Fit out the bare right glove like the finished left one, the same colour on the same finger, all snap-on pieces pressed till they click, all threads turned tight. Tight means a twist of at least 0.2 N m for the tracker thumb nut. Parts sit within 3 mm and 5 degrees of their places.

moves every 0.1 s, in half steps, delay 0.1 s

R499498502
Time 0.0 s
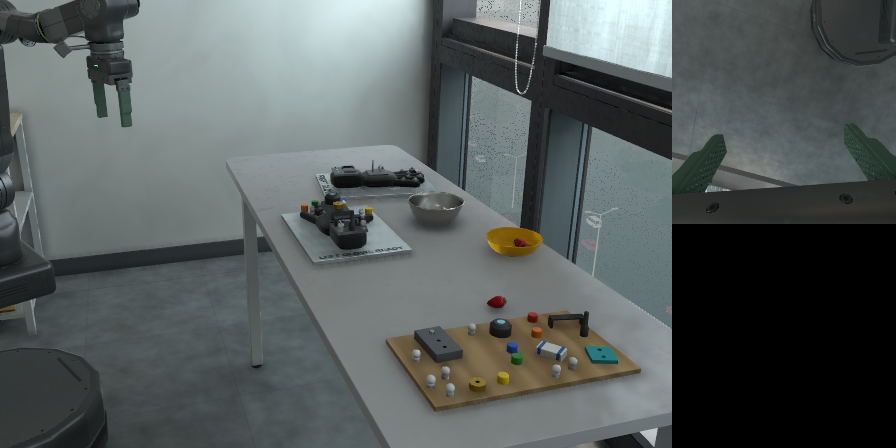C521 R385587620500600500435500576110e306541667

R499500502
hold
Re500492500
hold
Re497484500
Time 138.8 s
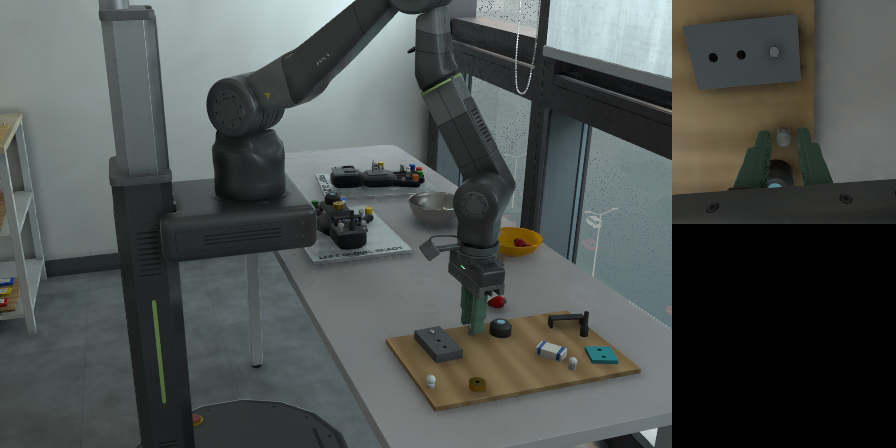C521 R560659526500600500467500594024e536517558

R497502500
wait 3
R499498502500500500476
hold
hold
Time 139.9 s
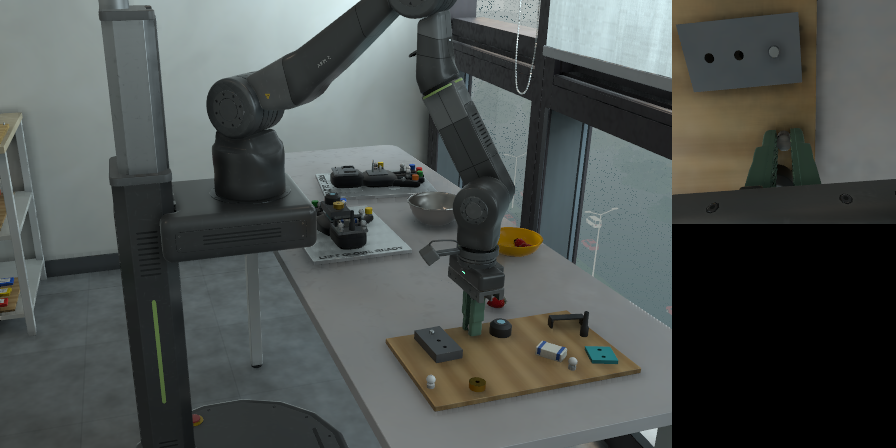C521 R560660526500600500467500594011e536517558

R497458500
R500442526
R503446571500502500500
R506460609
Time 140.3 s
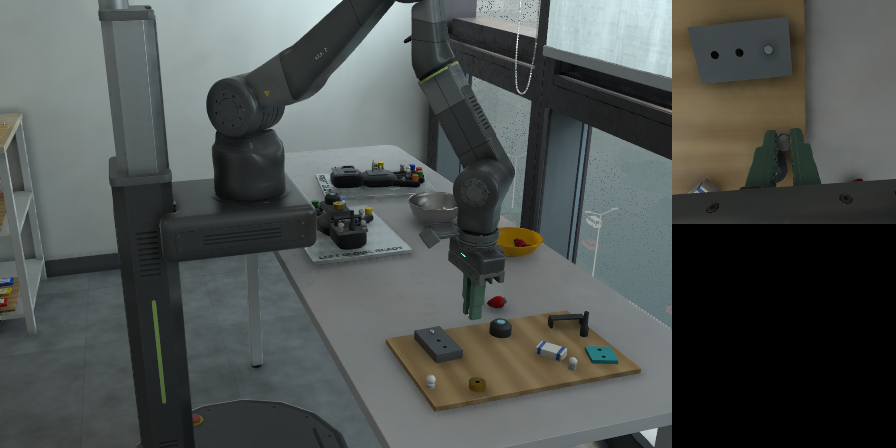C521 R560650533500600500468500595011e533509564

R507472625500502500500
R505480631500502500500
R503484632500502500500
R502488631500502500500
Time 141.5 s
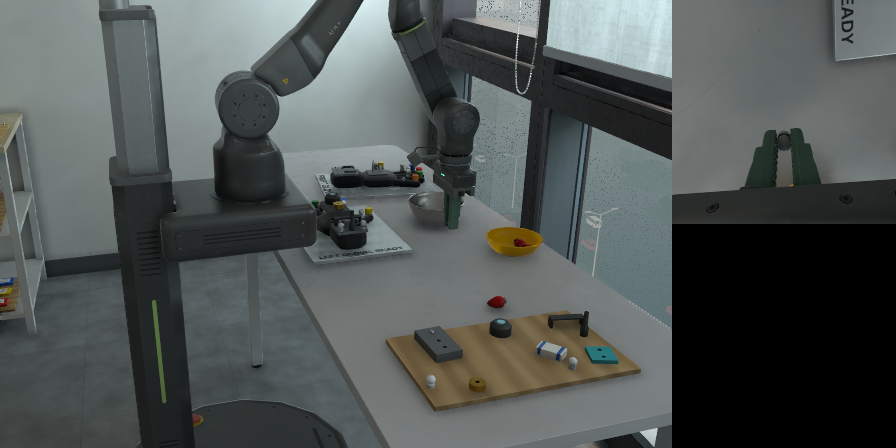C521 R562643613500600500474500596011e530497619

R493496632501504498500
R491496632501504498500
R489496631502504501500
R489498631502504501500
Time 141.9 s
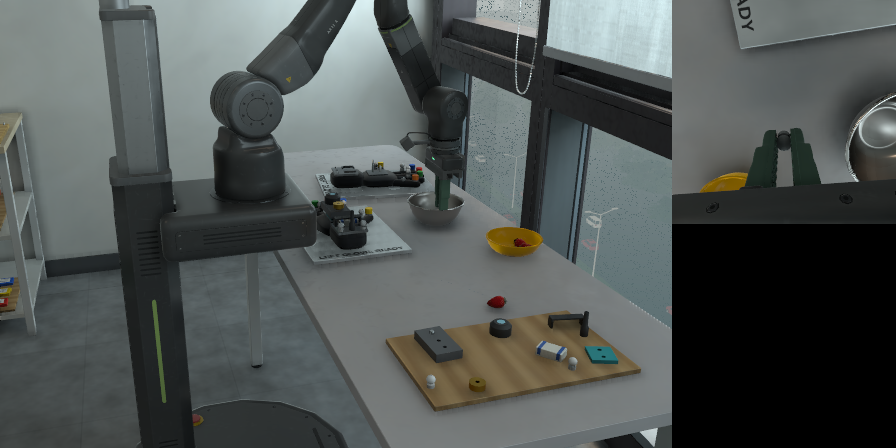C521 R560642641500600499476501597011e524498637

R489498631
R486498631503502500500
R482498630503504500500
R482498630
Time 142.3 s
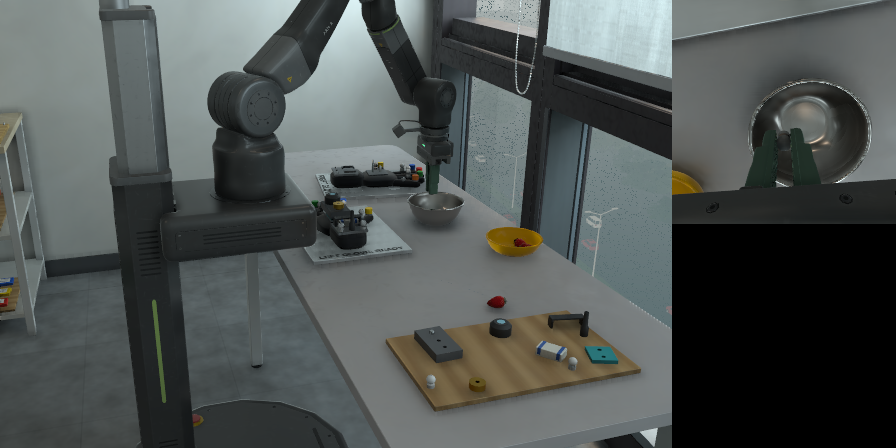C521 R557642669500600500479500598011e517501653

R483500629500504500500
R482502628
R480502629502502501500
R479502628503504500500
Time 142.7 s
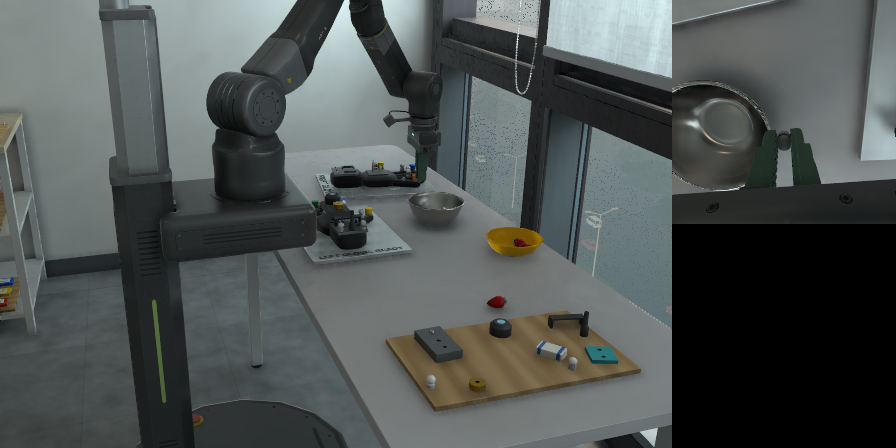C521 R554642697500600499481501598011e510507666

R477504627
R476504621
R478506610500502500500
R482510585
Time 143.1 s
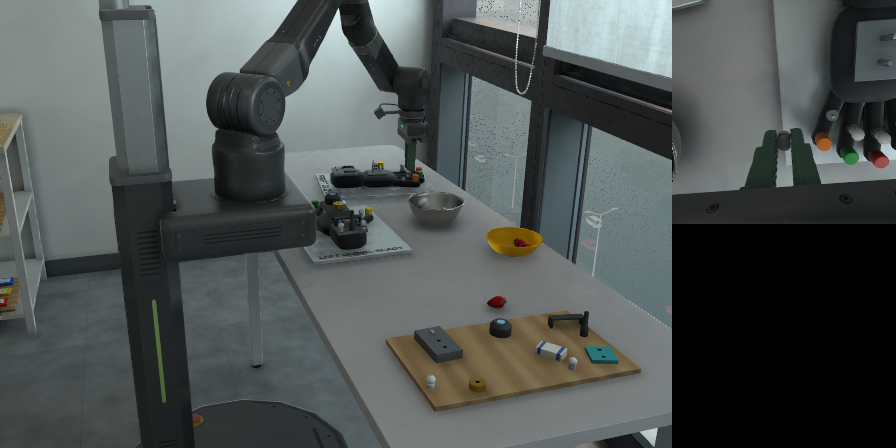C521 R549643724500600499483501599011e504516679

R487512559503502500500
R493510532503502500500
R496508512
hold
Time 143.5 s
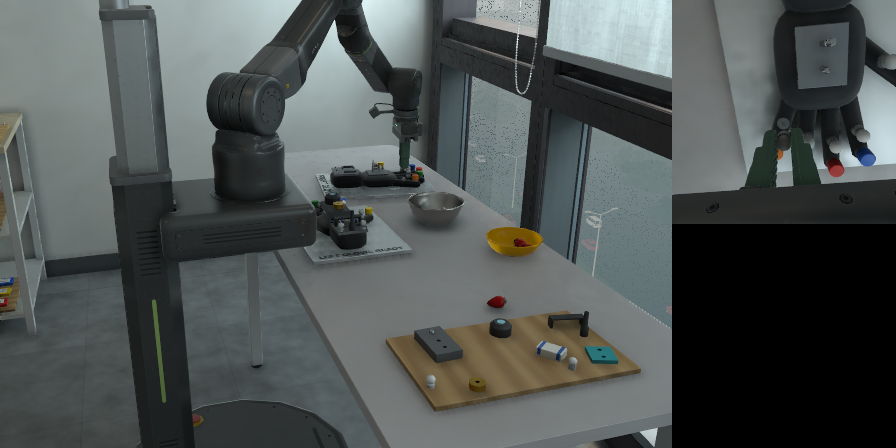C521 R547646736500600500485500599011e502523685

R500500497
hold
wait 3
R498498496
R498498493
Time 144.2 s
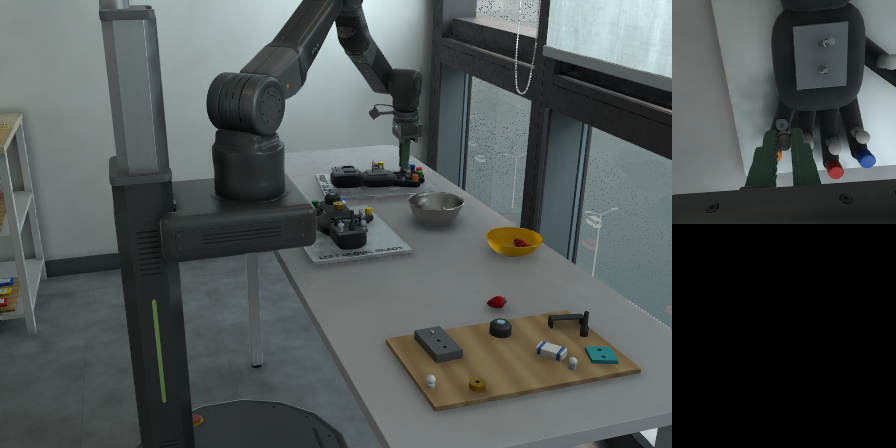C521 R547646736500600500484500599011e502524686

R499498494
hold
hold
hold
R498516499
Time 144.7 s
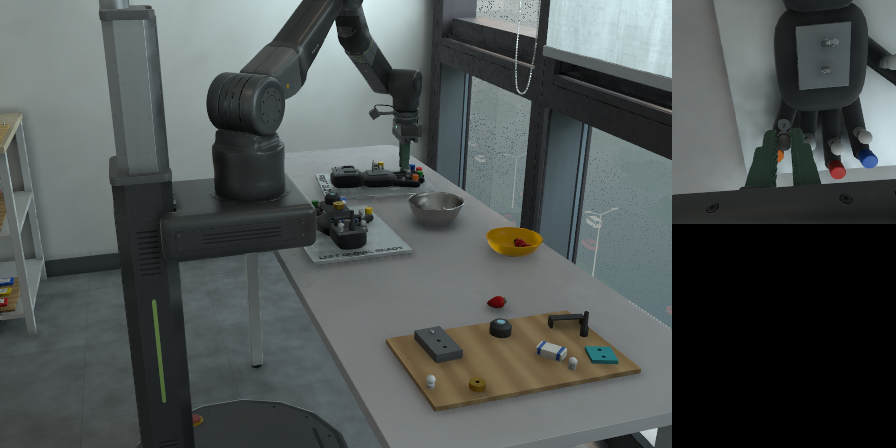C521 R547647735500600500484500599011e502524686

R498530499
R500530497
R500518497
R498516496
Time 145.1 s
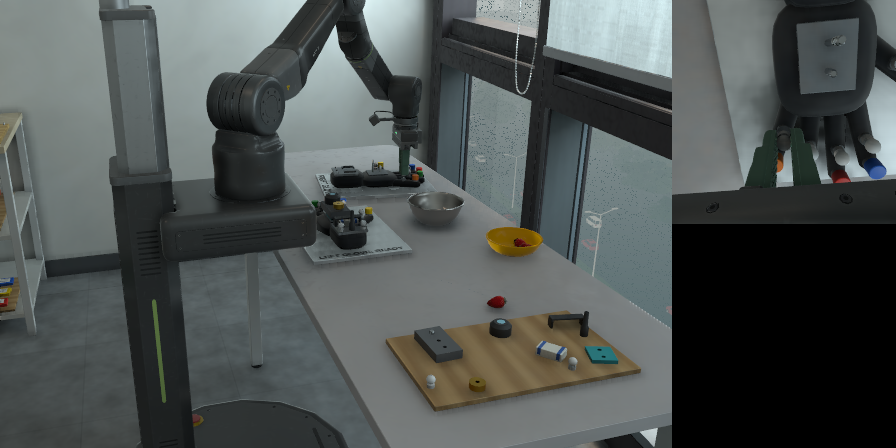C521 R547652735500600500484500599011e502527687

R497520498
R498522499
R498526499
R500528497
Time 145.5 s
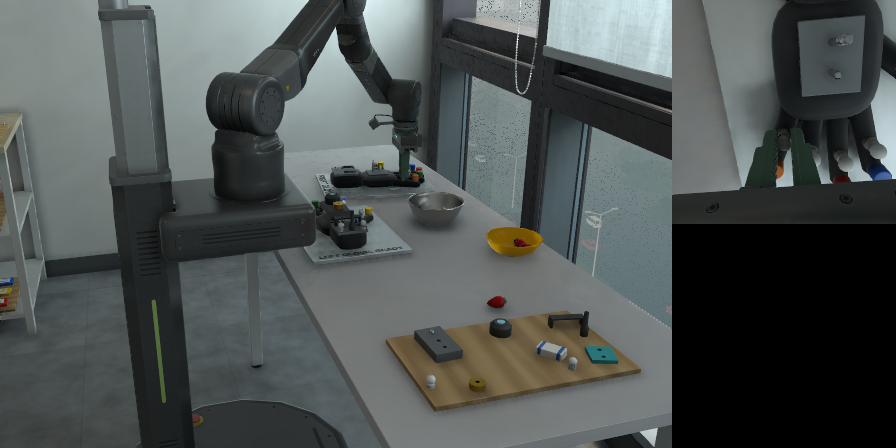C521 R547653735500600500484500599011e503528688

R498524496
R498510496
R498498496
R498494496
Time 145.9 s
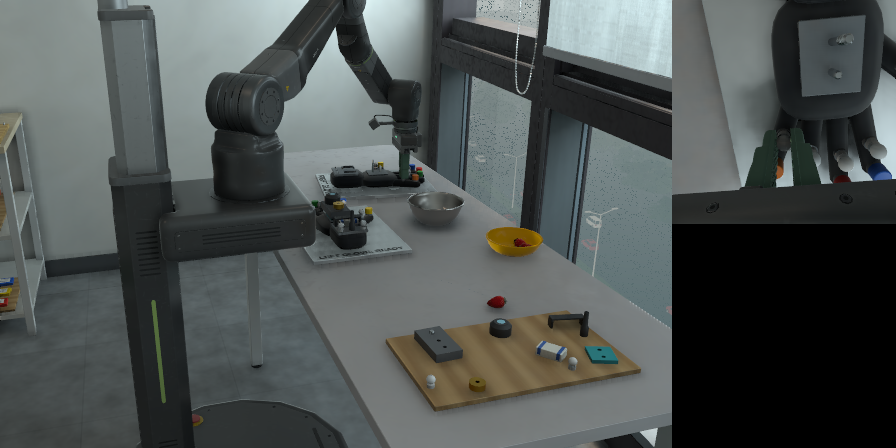C521 R547653735500600500484500599011e503528688

hold
hold
R498496496
hold
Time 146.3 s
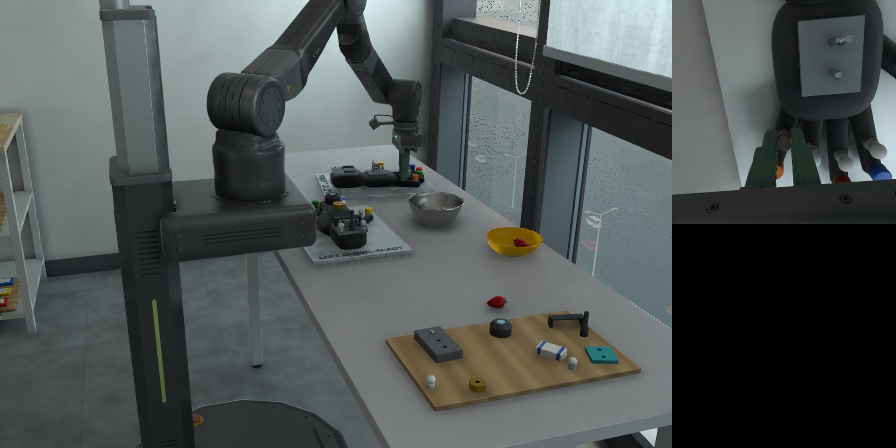C521 R547653735500600500484500599011e503528688

hold
hold
R498496496500500500510
hold
hold
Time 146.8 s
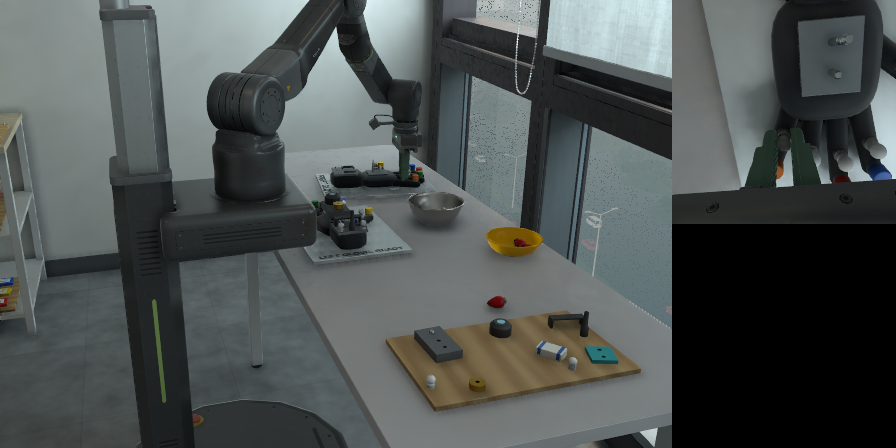C521 R547653735500600501484499599011e503528687

hold
hold
hold
R500488497
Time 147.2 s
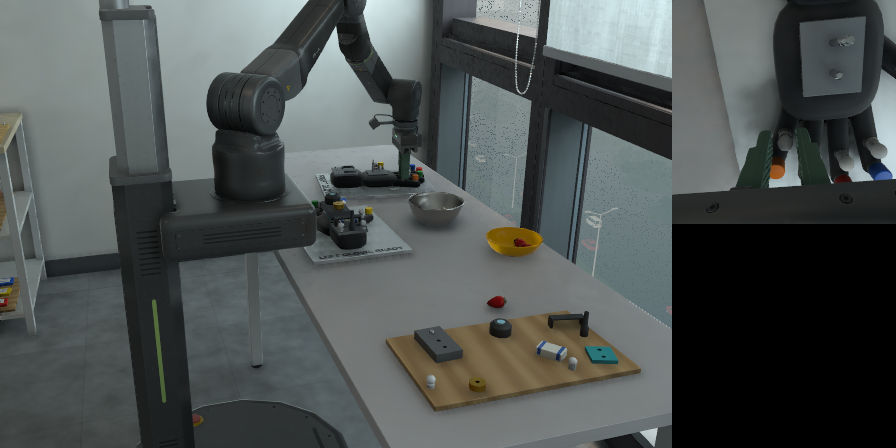C521 R547653735500600501484499599021e503528687

R501462493
R507444472500502500500
R517448430500504500500
R528464390500504500500
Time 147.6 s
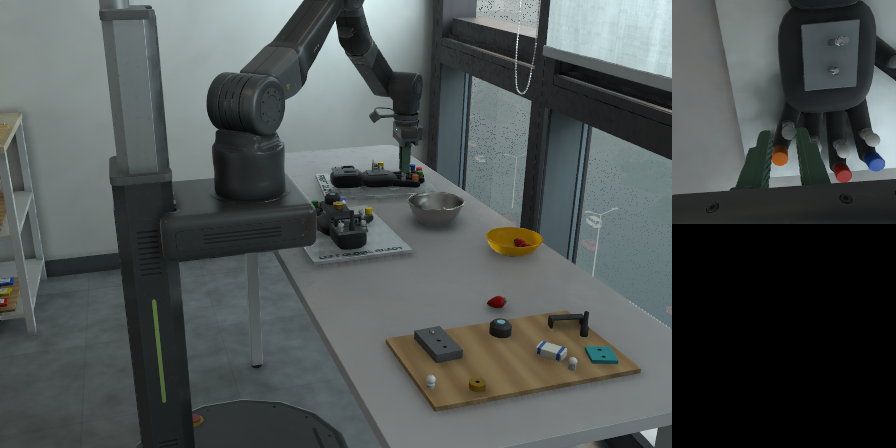C521 R547647733500600500485500599021e502522685

R532476368500504500500
R530486364500504500500
R527490361498506499500
R524492362497506500500
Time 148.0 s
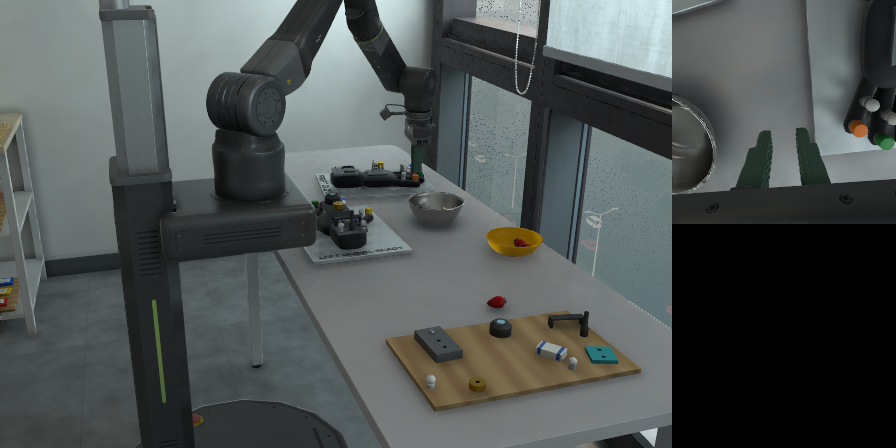C521 R554641707500600501488499599021e508510672

R523494360499504502500
R520496361500504500500
R517496358498506499500
R516496360498506499500
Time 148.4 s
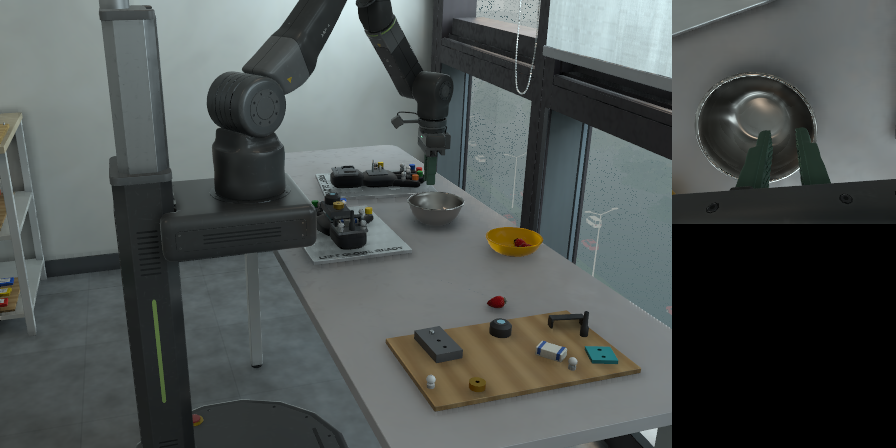C521 R559640678499600500492499600021e515503658

R513498360500506500500
R510500361500506500500
R507500358498506499500
R504500358498506499500
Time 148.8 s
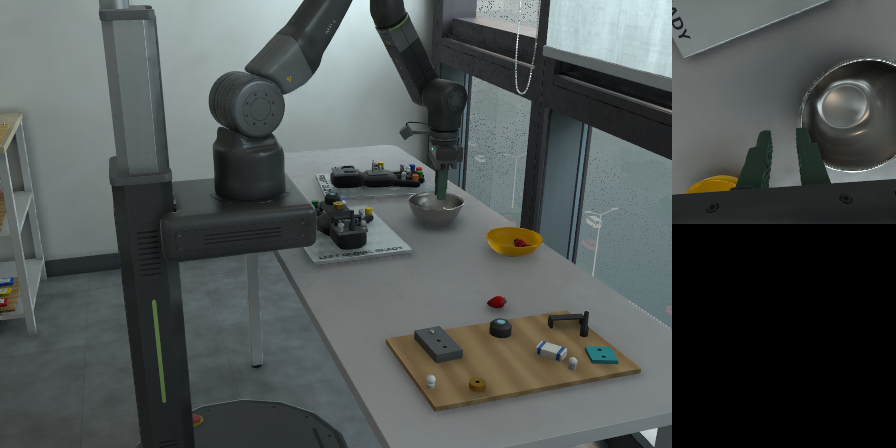C521 R562640648500600501496499600021e521498642

R501502359498506499500
R500502360499506502500
R497502361499506502500
R494504358498506499500
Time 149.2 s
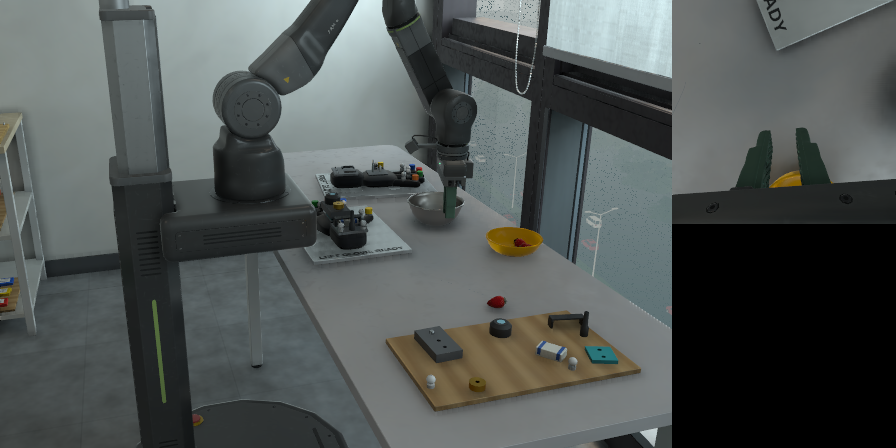C521 R562641618500600501501499600021e527496624

R491504359498506499500
R490504360498506499500
R487504361497506500500
R484506361497506500500
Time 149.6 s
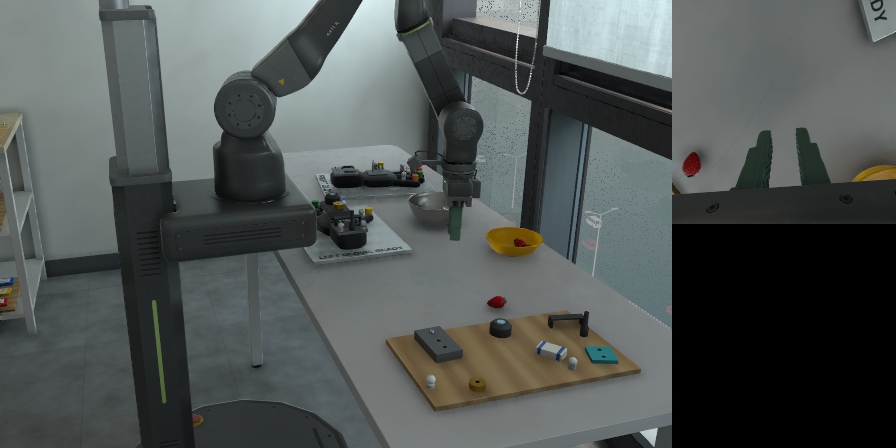C521 R561642588500600501505499600021e531496603

R480506363500506500500
R479506362500506500500
R476508362497506500500
R475508363497506500500
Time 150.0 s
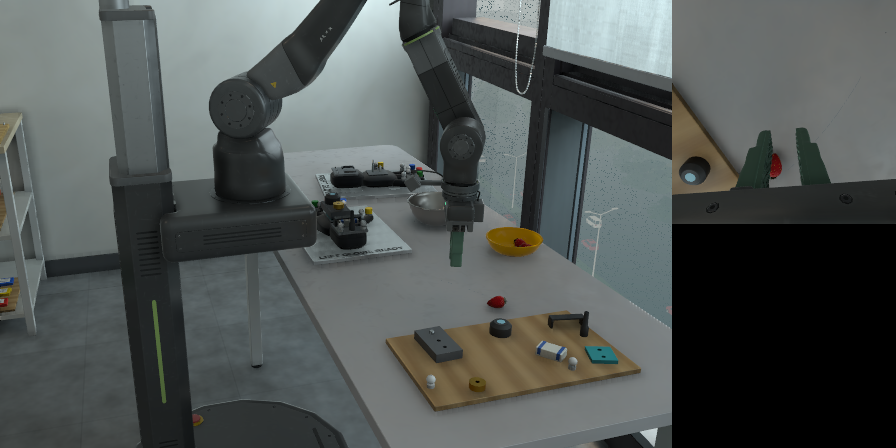C521 R556643559500600501509499600021e530499582

R472508364
R469508364498504499500
R466508365498506499500
R463510365497506500500
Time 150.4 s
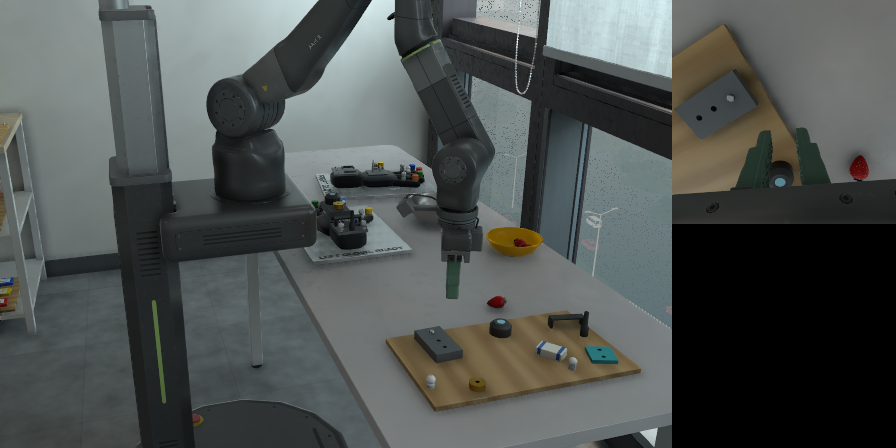C521 R551645529500600501513499599021e526503562

R462512366497504500500
R462514374499504502500
R462514386500504500500
R467514406498504499500
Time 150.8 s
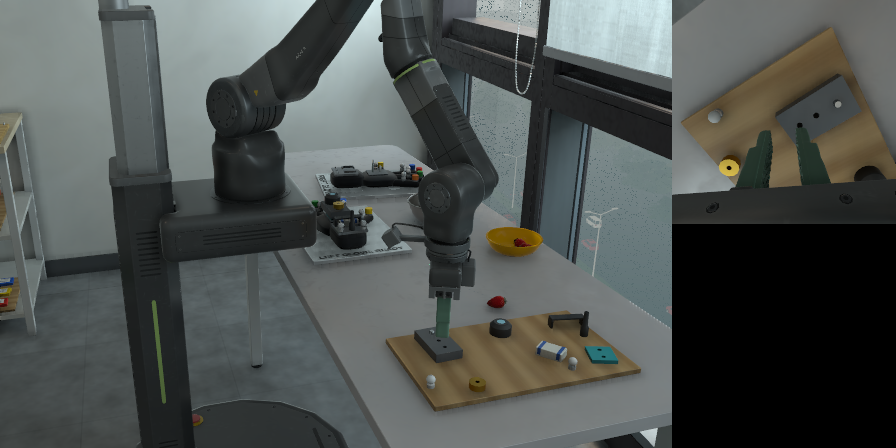C521 R543648501500600501517500599021e520510543

R476514433
R485514461499502502500
R494508482
R500504497
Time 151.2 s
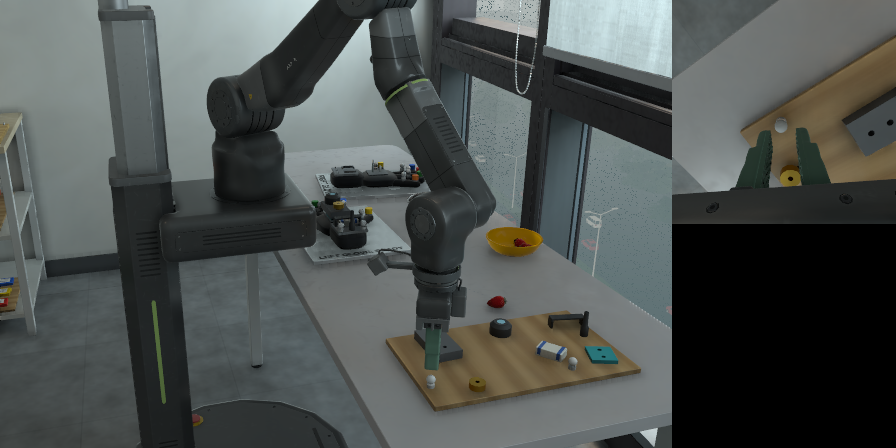C521 R537651485500600501519500598021e516516534

R500502503
hold
hold
hold
